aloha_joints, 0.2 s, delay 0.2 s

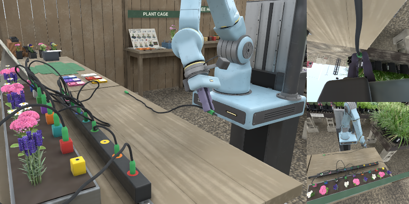R joints -9 31 20 127 69 24 17, 426 275 121, 4 56 -83, -93 -29 -24, 10. Torso joints 516. Base. Camera 886 799 352, -47 -83 -30, -87 49 0
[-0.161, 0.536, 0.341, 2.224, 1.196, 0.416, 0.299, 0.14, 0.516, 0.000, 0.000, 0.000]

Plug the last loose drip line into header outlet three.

[-0.451, 0.434, 0.015, 2.115, 0.695, 0.329, 0.586, 0.00, 0.516, 0.000, 0.000, 0.000]
